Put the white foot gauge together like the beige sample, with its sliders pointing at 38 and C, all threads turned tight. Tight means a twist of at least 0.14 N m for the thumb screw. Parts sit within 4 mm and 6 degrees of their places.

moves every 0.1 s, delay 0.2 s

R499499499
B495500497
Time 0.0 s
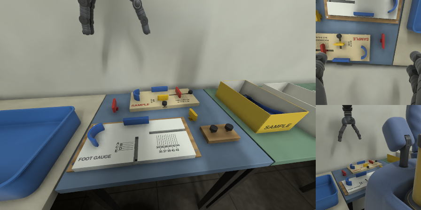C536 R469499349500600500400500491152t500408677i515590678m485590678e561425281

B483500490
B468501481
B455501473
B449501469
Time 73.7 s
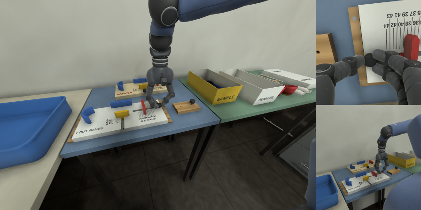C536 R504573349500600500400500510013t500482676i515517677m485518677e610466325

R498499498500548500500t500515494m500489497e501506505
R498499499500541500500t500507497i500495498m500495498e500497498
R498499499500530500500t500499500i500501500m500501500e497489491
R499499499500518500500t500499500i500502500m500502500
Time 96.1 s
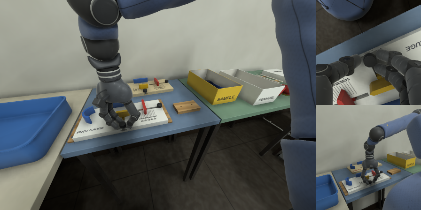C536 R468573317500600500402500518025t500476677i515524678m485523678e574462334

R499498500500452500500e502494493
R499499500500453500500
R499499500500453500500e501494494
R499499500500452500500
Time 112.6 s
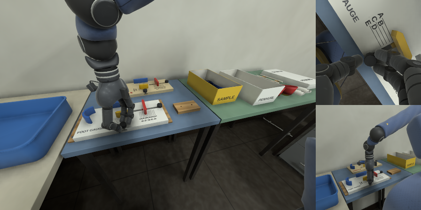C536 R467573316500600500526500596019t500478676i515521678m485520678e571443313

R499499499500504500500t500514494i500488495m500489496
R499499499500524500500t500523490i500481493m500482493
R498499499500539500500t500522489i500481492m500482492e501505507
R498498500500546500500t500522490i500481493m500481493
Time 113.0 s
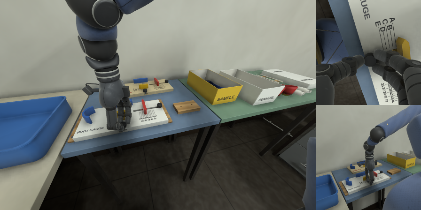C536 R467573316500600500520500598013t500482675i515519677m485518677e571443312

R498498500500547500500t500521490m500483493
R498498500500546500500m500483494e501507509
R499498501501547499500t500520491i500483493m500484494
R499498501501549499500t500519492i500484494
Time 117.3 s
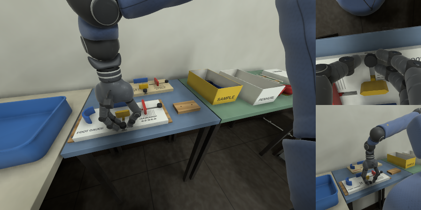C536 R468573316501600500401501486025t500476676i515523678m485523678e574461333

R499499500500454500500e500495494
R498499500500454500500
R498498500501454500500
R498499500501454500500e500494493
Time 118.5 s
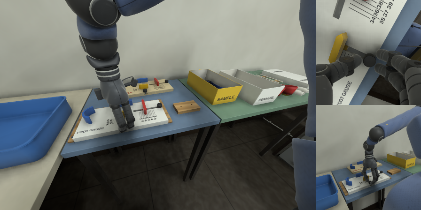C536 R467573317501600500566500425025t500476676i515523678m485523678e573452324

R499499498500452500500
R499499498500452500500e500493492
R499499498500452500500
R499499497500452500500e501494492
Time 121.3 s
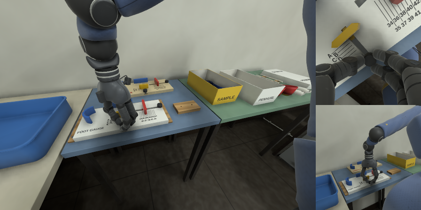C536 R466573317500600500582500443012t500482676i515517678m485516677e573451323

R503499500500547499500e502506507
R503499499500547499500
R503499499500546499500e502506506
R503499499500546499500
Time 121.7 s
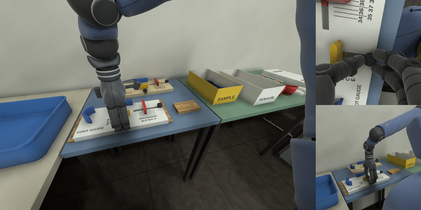C536 R467573317500600500523500403012t500482676i515518678m485516677e574454326

R503499498500547499500e502506507
R503499498500547500500
R503499497500546500500e503507507
R503499497500547499500
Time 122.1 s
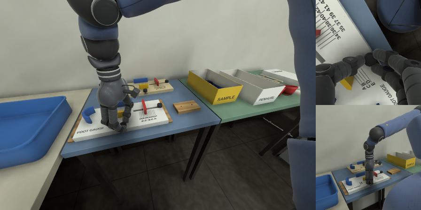C536 R467573317500600500454500411012t500482676i515518678m485516677e574457329

R502499497500546499500e501506505
R501499497500546500500i500480492m500483494
R501499497500546500500e502507506
R501499498499547500500
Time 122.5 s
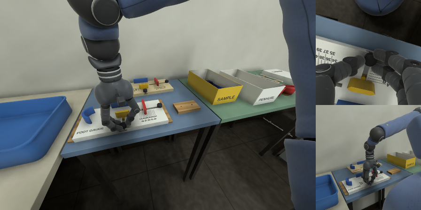C536 R468573317500600501407500463012t500482675i515518678m485517677e575459331

R500499499499544499500m500481492e500506506
R500499499500534499500t500519491i500485493
R500499500500524500500t500518492i500487494m500478491
R501499501500512500500i500490495m500477490
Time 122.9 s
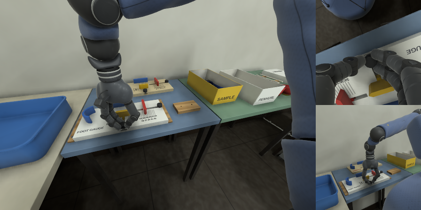C536 R468573316500600500404500527011t500483675i515513677m485521678e575462334

hold
hold
hold
hold
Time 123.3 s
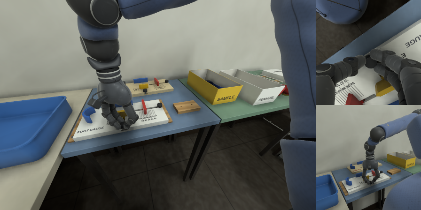C536 R468573316500600500409500541010t500484675i515512677m485522678e574463335

hold
hold
R500499500t500512495i500494497m500482493
R500500499500500500500t500503499i500498499m500495499
Rt500499500i500501500m500501500
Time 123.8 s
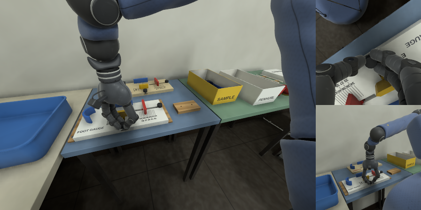C536 R468573316500600500409500541010t500484675i515512677m485522678e574463335

Rt500498500i500503500m500502500
Rt500497500i500504500m500503500
R500498500t500496500i500505500m500503500
R500491500m500503500
R500483501500497500500t500501500i500501500m500499500
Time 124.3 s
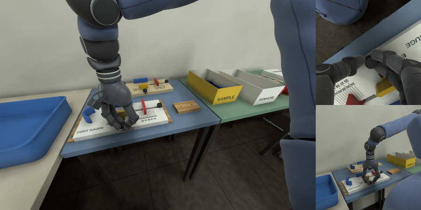C536 R468573315500600500409500541017t500480675i515515677m485526678e574463335

R499481503500482500500m500497500e506489488
R497483506500465500500t500501501i500502501m500495500e504487487
R496488508501458500500t500498501i500504501e502490490
R496493509501457500500e501493493
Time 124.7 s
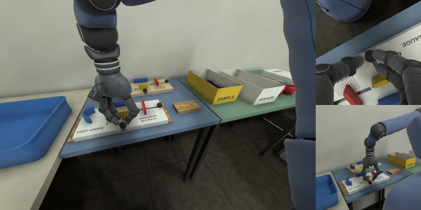C536 R468567316500600500403500524017t500481675i515516677m485525678e576460332

R497496509500456500500t500498501e500494493
R496496510500456500500t500498501e499494494
R496497510501455500500i500501500e499494494
R496498510501455500500m500499500e498494494
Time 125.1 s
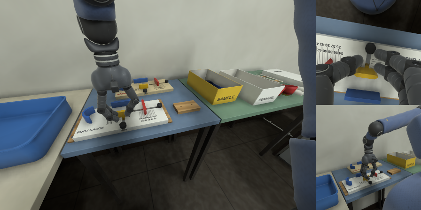C536 R467564321500600499409500458020t500478676i515520678m485522678e576456328

R496499510501454500500e498494494
R496499510501455500500e498494494
R496499510501456500500e497494494
R496500510500456500500e497494493
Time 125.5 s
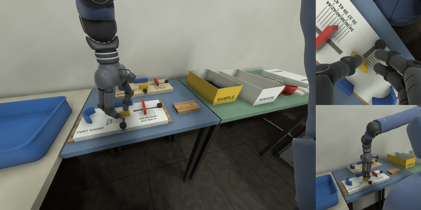C536 R465564326500600500457500410021t500478677i515521678m485521678e575453325

R496500510500462500500
R497500509501473500500
R497499506501486500500
R498499502500494500500
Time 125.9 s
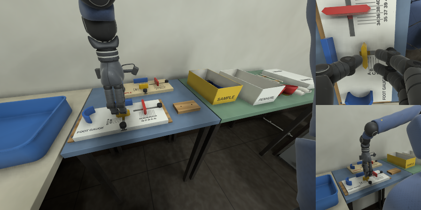C536 R464564331500600500519500402021t500478677i515521678m485521678e573450322

hold
hold
hold
hold
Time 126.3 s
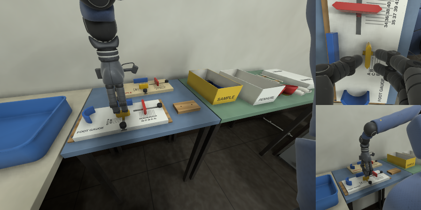C536 R464564332500600499524499403021t500477677i515521678m485521678e572450322

R498506499
R497514499501500500500
R498516500
R499514498
R501508495e499502503
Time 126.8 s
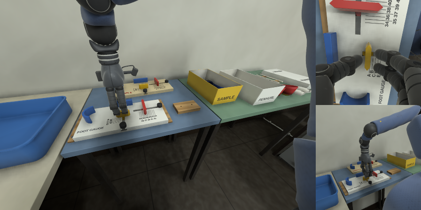C536 R463568332500600500524500403021t500477677i515521678m485521678e571452324

R502502491
R502499488
R502499488
R502499490
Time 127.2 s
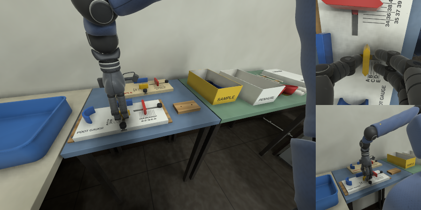C536 R464571331500600500524500403021t500477677i515521678m485521678e571452325

R501499492
R500499495
hold
hold
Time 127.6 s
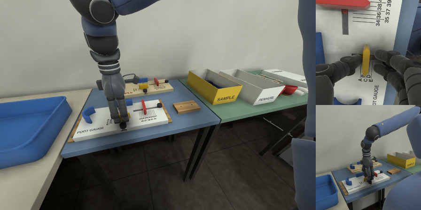C536 R465571326500600501524501403021t500477677i515521678m485521678e572452324

hold
hold
R499494500
R499488501t500496500i500504500m500504500
R499481500t500488500i500512500m500512500
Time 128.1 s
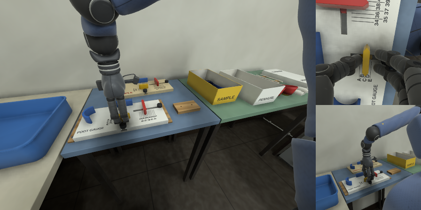C536 R465571326500600500524500403021t500477677i515521678m485521678e572452324

R499474500t500480500i500520500m500520500e506490486
R501464500t500475500i500526500m500526500e508486480
R503456501e511484477
R508453504e514484476
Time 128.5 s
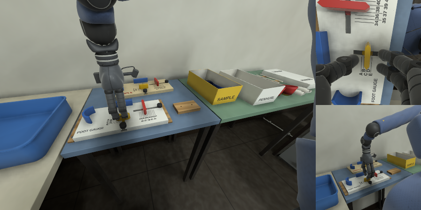C536 R465562327500600500524500403049t500463677i515535678m485535679e575447318

R513454507e516485475
R516457510e516486475
R516461510e513488476
R512471507e509491482
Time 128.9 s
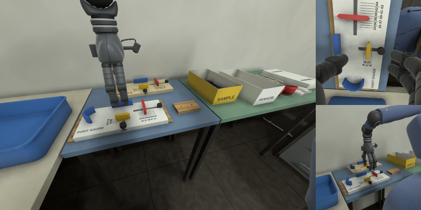C536 R469544329500600500524500403078t500449677i515550678m485550678e580442309

R507482504e504494488
R503491502
hold
hold
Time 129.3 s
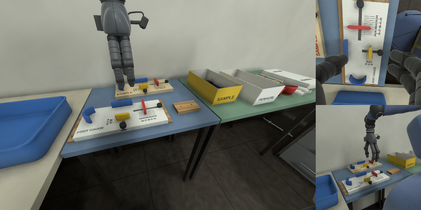C536 R474531332499600500524500403079t500449677i515550678m485550678e584438301

hold
hold
hold
hold
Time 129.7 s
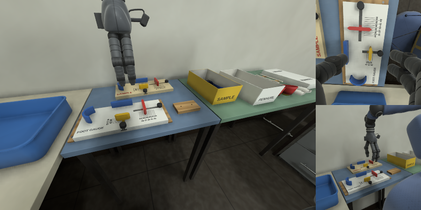C536 R475530332500600500524500403079t500449677i515550678m485550678e584437300

hold
hold
hold
hold
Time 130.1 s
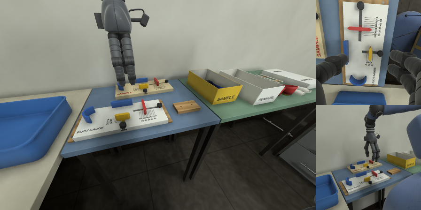C536 R475530332500600500524500403079t500449677i515550678m485550678e584437300

hold
hold
hold
hold
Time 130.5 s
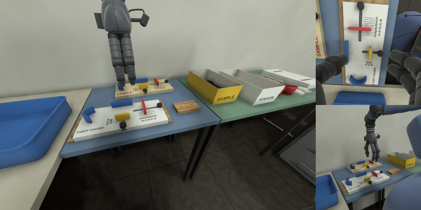C536 R475530332500600500524500403079t500449677i515550678m485550678e584437300

done
